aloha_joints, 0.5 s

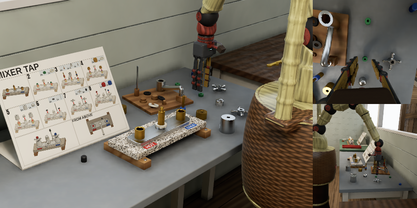R joints 11 31 34 83 0 31 -21, 611 -110 55, 0 0 -100, 18 -98 0, 47. Torso joints 290. Base. Camera -808 1242 810, 72 -57 -40, -60 -80 4
[0.187, 0.546, 0.595, 1.456, -0.004, 0.543, -0.365, 0.35, 0.290, 0.000, 0.000, 0.000]

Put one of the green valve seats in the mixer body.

[0.183, 0.597, 0.606, 1.426, -0.005, 0.512, -0.361, 0.25, 0.290, 0.000, 0.000, 0.000]
